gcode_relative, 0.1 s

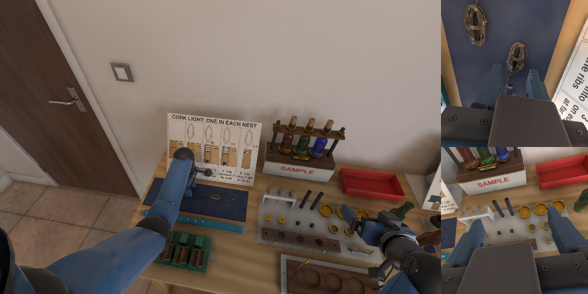R 452 -328 303, 82 0 -57, 0 -100 0, 94. L 602 242 27, 0 -1 -100, 100 -7 0, 40. Base. Camera 109 14 866, 67 12 -73, 18 -98 0

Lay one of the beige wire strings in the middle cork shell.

T2 G91 G1 X0.2 Y1.9 Z-4.3 A0.0 B0.0 C-0.2 S39.6
